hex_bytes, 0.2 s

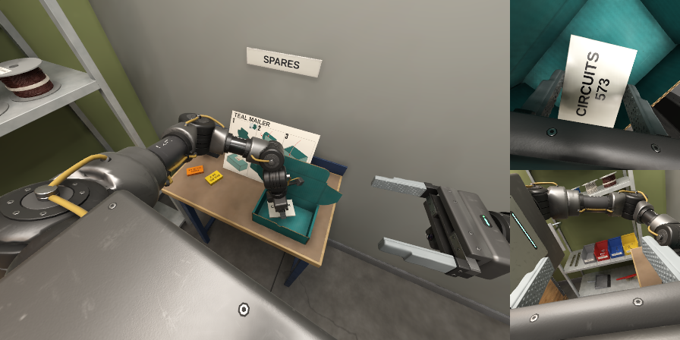R 199 260 137, -94 7 33, 34 11 94, 110. L 109 689 375, 21 98 1, 8 0 -100, 74. Base. Camera 772, 0 77 64, 100 0 0

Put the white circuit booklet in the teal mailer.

8008008008008008000007CA7DD95F8008008005B1800800800
